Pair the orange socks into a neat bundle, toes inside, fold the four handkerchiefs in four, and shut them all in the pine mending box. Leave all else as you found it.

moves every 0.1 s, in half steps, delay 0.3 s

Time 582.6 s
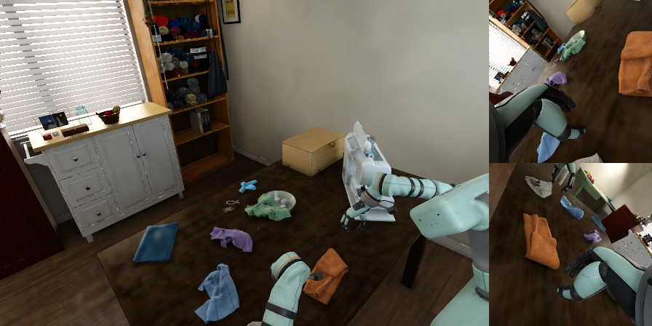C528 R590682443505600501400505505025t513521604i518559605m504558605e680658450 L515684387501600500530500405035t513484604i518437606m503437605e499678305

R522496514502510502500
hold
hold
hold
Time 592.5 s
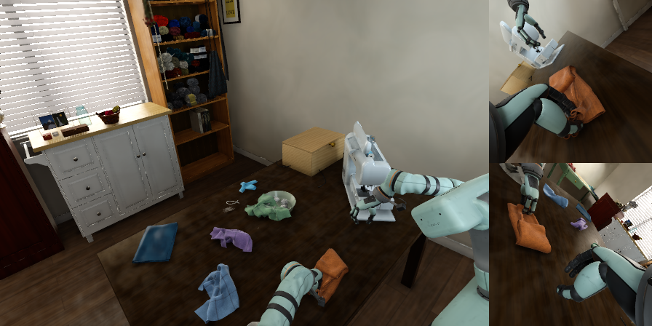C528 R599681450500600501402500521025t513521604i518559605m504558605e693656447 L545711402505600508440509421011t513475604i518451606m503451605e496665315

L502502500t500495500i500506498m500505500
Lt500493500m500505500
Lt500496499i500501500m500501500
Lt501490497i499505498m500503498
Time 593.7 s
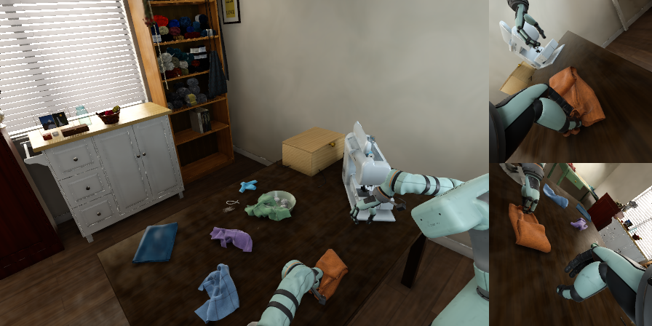C528 R599681450500600501402500521025t513521604i518559605m504558605e693656447 L546710403505600507440509421000t512472605i514459605m504460605e496666317

L502488500498500502500
L502480500493500505500
L504472503491500506500
L507466505493500507500
L509466508493500507500
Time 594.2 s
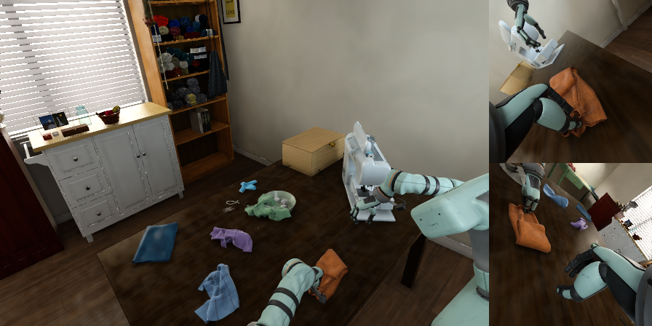C528 R599681450501600501402500521025t513521604i518559605m504558605e693656447 L546709403504600506440507421000t512472605i514459605m504460605e496665317

L510468510491502506500
L512470512491502506500
L513474515491502506500
L516478513493502507500
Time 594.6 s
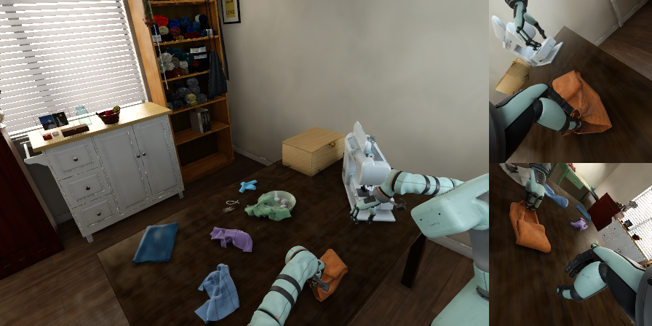C528 R599681450501600501402500521025t513521604i518559605m504558605e693656447 L547703404499600499439499421000t512472605i514459605m504460605e496661323

L512482512495500505500
L507488507
hold
hold
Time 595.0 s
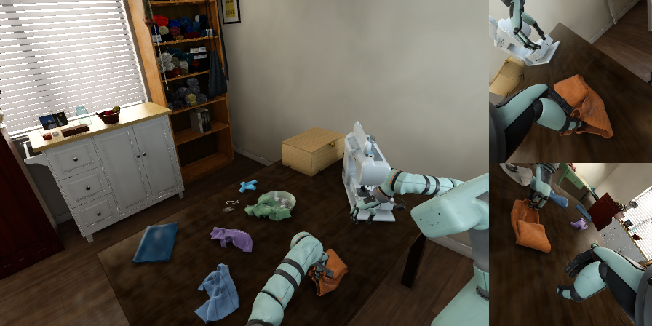C528 R599681450501600501402500521025t513521604i518559605m504558605e693656447 L550698408494600493438491422000t512472605i514459605m504460605e498657331

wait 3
L500498498
hold
L500498498
hold
hold
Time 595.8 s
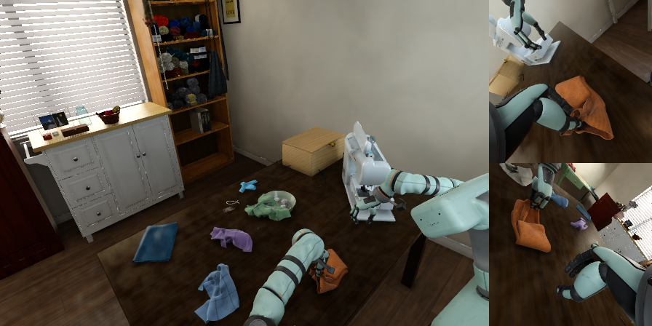C528 R599681450501600501402500521025t513521604i518559605m504558605e693656447 L550697408494599492439490422000t512472605i514459605m504460605e498656333

L503494505495502503500
L508490510493502505500
L512488512495502505500
L514488513495502505500
L513490515493502507500
L513490515493504507500
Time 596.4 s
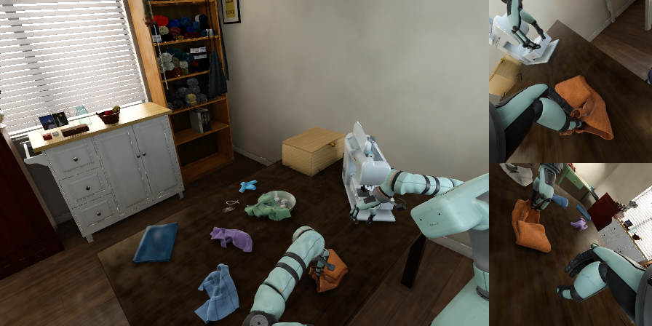C528 R599681450501600501402500521025t513521604i518559605m504558605e693656447 L551697409492599489438486423000t512472605i515460605m504460605e499655336

L513492515493504507500
L513492515493504507500
L513494517493504507500
L515496517492504509500
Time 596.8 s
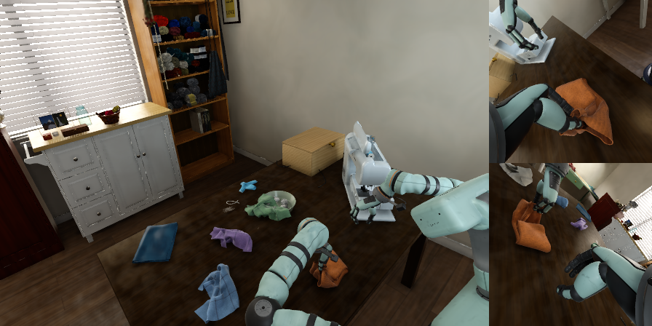C528 R599681450501600501402500521025t513521604i518559605m504558605e693656447 L553695413487598484437479425000t512472605i515460605m504460605e502653343

L517498516492504509500
L515500515492504509500
L513502515492504509500
L515502515492504509500
